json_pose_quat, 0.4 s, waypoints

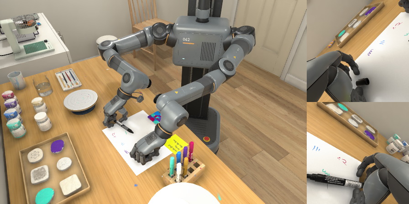R 588 -308 -1, 1 1 -100, 63 -78 0, 15, tips 17 25 107, 26 68 109, 6 44 75, -13 40 67. L 744 -127 1, 6 -2 -100, -62 78 -6, 15, tips 18 -24 108, 26 -68 109, 6 -44 75, -13 -40 67. Camera 1234 49 708, -74 -21 -64, -24 97 -3
{"right": {"position": [0.588, -0.308, -0.001], "rotation": [0.005, -0.943, -0.332, -0.008], "gripper": 0.015, "thumb": [0.017, 0.025, 0.107], "index": [0.026, 0.068, 0.109], "middle": [0.006, 0.044, 0.075], "ring": [-0.013, 0.040, 0.067]}, "left": {"position": [0.744, -0.127, 0.001], "rotation": [0.025, -0.329, 0.944, -0.021], "gripper": 0.015, "thumb": [0.018, -0.024, 0.108], "index": [0.026, -0.068, 0.109], "middle": [0.006, -0.044, 0.075], "ring": [-0.013, -0.040, 0.067]}}

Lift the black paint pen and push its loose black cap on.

{"right": {"position": [0.585, -0.304, -0.001], "rotation": [0.005, -0.942, -0.337, -0.008], "gripper": 0.006, "thumb": [0.017, 0.030, 0.107], "index": [0.026, 0.060, 0.109], "ring": [-0.013, 0.040, 0.066]}, "left": {"position": [0.741, -0.125, 0.001], "rotation": [0.025, -0.323, 0.946, -0.020], "gripper": 0.006, "thumb": [0.018, -0.029, 0.108], "index": [0.026, -0.059, 0.109]}}
